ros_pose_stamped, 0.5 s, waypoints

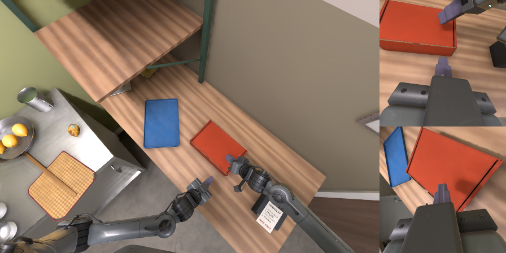R 389 -160 128, 51 42 -75, 16 -90 -40, 0. L 271 -81 130, 62 -51 -60, -63 -77 0, 0. Base. Camera 215 9 929, 36 6 -93, 16 -99 0
right_pose: {position: {x: 0.3889, y: -0.1605, z: 0.1283}, orientation: {x: -0.936, y: -0.020, z: -0.275, w: 0.217}}
right_gripper: {position: 0.0000}
left_pose: {position: {x: 0.2709, y: -0.0805, z: 0.1305}, orientation: {x: 0.843, y: -0.302, z: 0.419, w: 0.150}}
left_gripper: {position: 0.0000}
base: {forward: 0.0000, left: 0.0000, turn_left: 0.000}

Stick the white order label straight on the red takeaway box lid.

right_pose: {position: {x: 0.3883, y: -0.1605, z: 0.1280}, orientation: {x: -0.936, y: -0.020, z: -0.275, w: 0.217}}
right_gripper: {position: 0.0001}
left_pose: {position: {x: 0.2705, y: -0.0806, z: 0.1304}, orientation: {x: 0.843, y: -0.302, z: 0.418, w: 0.150}}
base: {forward: -0.0297, left: 0.0417, turn_left: -0.245}
